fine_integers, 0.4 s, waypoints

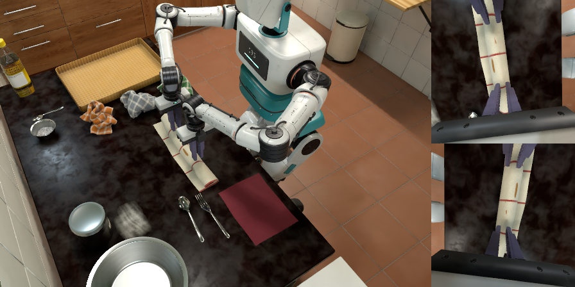R 451 -47 826, 0 0 -100, 100 8 0, 15. L 436 127 826, 0 0 -100, -100 -9 0, 16. Base. Camera 755 910 1897, -29 -57 -77, -89 45 0
45101,-4696,82619,21239,23111,1,1518,43579,12721,82563,23143,-21214,-5,1555,0,0,0

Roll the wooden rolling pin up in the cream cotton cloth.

44815,-4666,82439,21228,23128,-9,1518,43299,12729,82377,23138,-21210,-23,1555,-4,1,0
